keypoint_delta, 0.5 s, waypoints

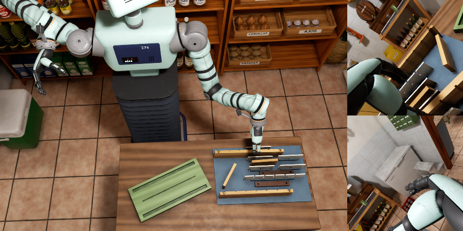R -435 870 575, 62 23 -75, -77 38 -52, 81, tips 13 -10 103, 18 89 104, 3 90 105. L 296 1315 525, 8 100 1, -2 -1 100, 62, tips 13 -2 105, 18 -76 106, 3 -77 105. Base. Camera 1487, -4 89 45, 100 4 0

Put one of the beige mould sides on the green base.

R500500500i500500500m500500500 L500528501501501463500500537t501471497i500521498m500516499 B500500500
